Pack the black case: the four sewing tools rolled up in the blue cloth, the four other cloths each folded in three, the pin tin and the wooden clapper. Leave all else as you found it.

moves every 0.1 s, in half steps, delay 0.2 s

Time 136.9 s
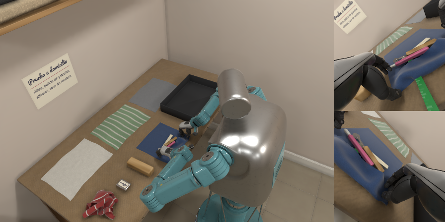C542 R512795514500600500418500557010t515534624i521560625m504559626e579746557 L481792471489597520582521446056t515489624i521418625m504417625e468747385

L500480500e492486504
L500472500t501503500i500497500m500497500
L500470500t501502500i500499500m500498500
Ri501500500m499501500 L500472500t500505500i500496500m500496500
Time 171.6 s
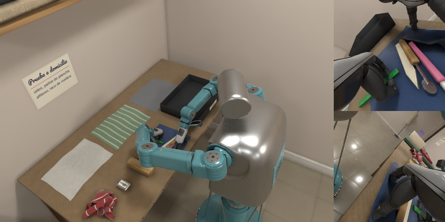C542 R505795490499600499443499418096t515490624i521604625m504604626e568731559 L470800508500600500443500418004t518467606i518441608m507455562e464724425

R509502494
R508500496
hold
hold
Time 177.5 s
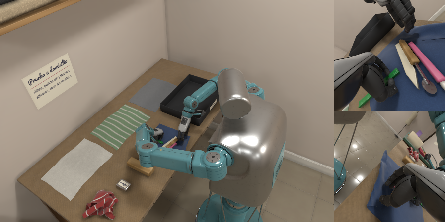C542 R510790507499600499443499418029t515524624i521567625m505569625e581725566 L470800508500600500443500418004t518467606i518441608m507455562e464724425

R499512502t500502500i500499500m500499500
Rt500501500
hold
R499500502
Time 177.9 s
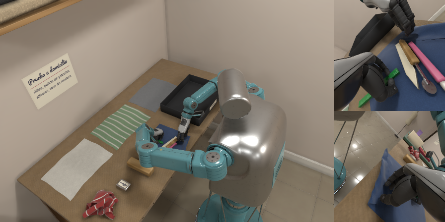C542 R510792507499600499443499418025t515527624i521567626m504567625e580727565 L470800508500600500443500418004t518467606i518441608m507455562e464724425

Ri500501500
hold
hold
hold
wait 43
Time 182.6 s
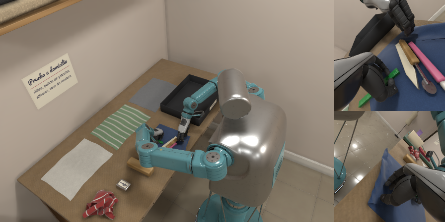C542 R509792507499600499443499418025t515527624i521567625m504567625e580727565 L470800508500600500443500418004t518467606i518441608m507455562e464724425

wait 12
R498504499
R498510499
R496512499
R494512501
R496510499
R498508499
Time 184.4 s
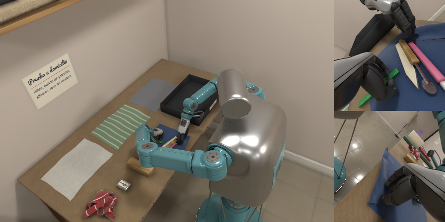C542 R509794507499600499443499418025t515527624i521567625m504567625e580728565 L470800508500600500443500418004t518467606i518441608m507455562e464724425

Re496496499
R503504499
R507504497
R511504495
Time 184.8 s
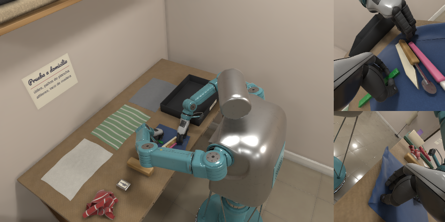C542 R508795507499600499443499418025t515527624i521567625m504567625e579728565 L470800508500600500443500418004t518467606i518441608m507455562e464724425

R514504493t501500500
R518504491
R521502490498500499500t502499500
R522502488
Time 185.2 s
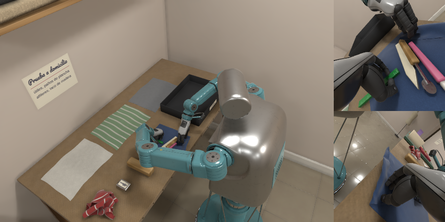C542 R510795506499600500443499418025t514527624i521567625m504567625e580728565 L470800508500600500443500418004t518467606i518441608m507455562e464724425

R522504488t502499500
R524502489
R525502488
R525502488t502499501m501500500
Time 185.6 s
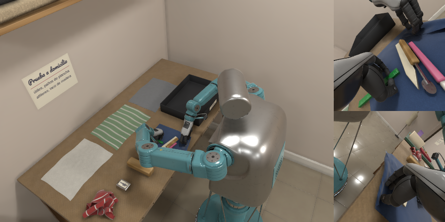C542 R514795504499600499443499418025t514527624i521567625m504567625e582728566 L470800508500600500443500418004t518467606i518441608m507455562e464724425

R525502488
R525502488
R525504488
R523504487m499500500
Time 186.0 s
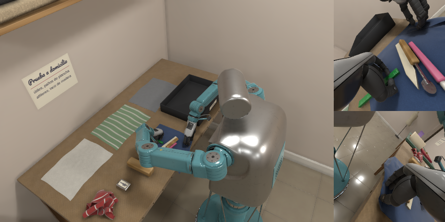C542 R519795501499600499443499418025t515527624i521567625m505567625e585728566 L470800508500600500443500418004t518467606i518441608m507455562e464724425

R522504488
R521504490t503499500
R520504492e506498502
R517504492
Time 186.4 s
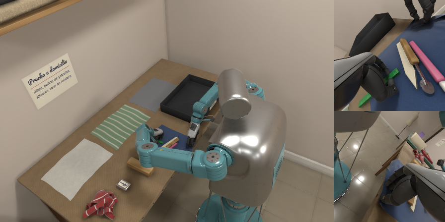C542 R524795499499600499443499418025t514527625i521567625m504567625e588729567 L470800508500600500443500418004t518467606i518441608m507455562e464724425

R513502494t502499500
R511502495t499500500m501501500
hold
hold
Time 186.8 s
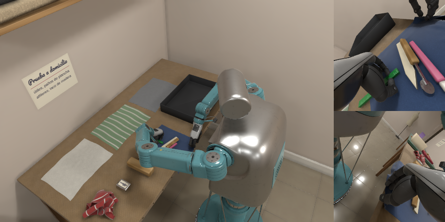C542 R527796497499600499443498418026t517526625i521567625m504566625e589729567 L470800508500600500443500418004t518467606i518441608m507455562e464724425

Rt499501500m500501501
hold
hold
hold
hold
hold
hold
hold
Rm499502501
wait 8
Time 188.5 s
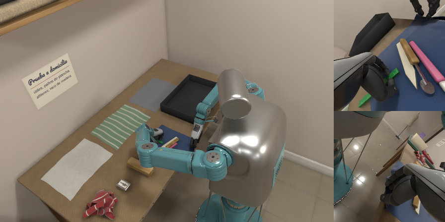C542 R528796497499600499443498418025t515527625i521567625m504567625e589729567 L470800508500600500443500418004t518467606i518441608m507455562e464724425

Rm500502501
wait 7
Rm500503500
hold
hold
Rm500502501
hold
Rm500501501
hold
hold
hold
hold
hold
Rm500501501
R501502498
R507504497
R511506495
R514506493
R516506491m500499499
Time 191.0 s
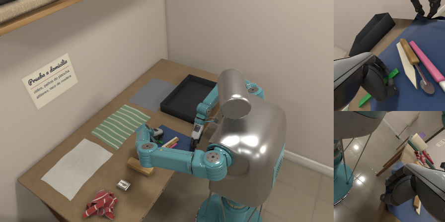C542 R529796496499600499443498418025t515527625i521567625m504568626e590729567 L470800508500600500443500418004t518467606i518441608m507455562e464724425

R518506491
R517506492
R513506494
R511502495t500497500i500502500m500502500
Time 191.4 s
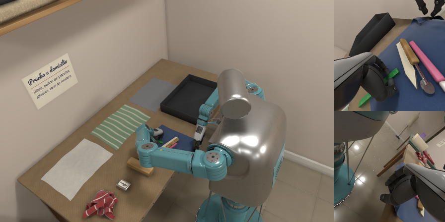C542 R532797494499600499443498418025t515527625i521567625m504567625e592731567 L470800508500600500443500418004t518467606i518441608m507455562e464724425

R509492494
R505480496t500496500i500503500m500503500 L500500500
R504470498t500497500i500503500m500504500 L500492500
R504464498t500497500i500503500 L500484500
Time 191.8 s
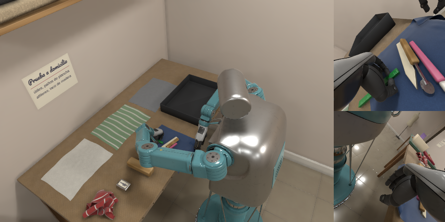C542 R534797493499600499443498418029t515525625i521569625m504569625e593731567 L470800508500600500443500418004t518467606i518441608m507455562e464724425

R501466498t500496500i500504500m500504500 L500478500
R498474499t500497500 L496480502
R493484500t500496500i500504500m500504500 L489488505
R485490504 L482496509
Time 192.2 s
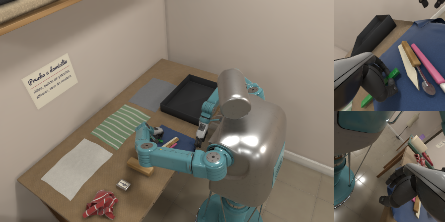C542 R535790493499600499443499418038t515521625i521573625m504573625e594728568 L470797508500600500443500418003t518467606i518441608m507455562e464722425

R473494508500502500500t500496500i500503500m500503500 L471500514
R460494510500504500500i500503500m500502500 L462500518
R449494512500504500500t500497500i500503500m500503500 L456500519
R441494516500506500500t500497500i500503500m500503500 L460500517
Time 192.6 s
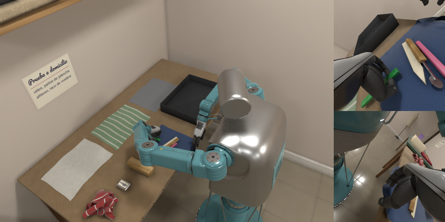C542 R531788494499600499442498418045t515517625i521577625m504577625e591727568 L465796510500600500443500418003t518467606i518441608m507455562e465723427

R435494519500506500500t500496500i500503500m500504500e459488492 L470500513
R430494518500506500500i500503500 L479502510
R427496519500506500500t500497500i500503500m500503500 L492506504
R425498520500508500500t501497500i500503500m500503500 L499510502
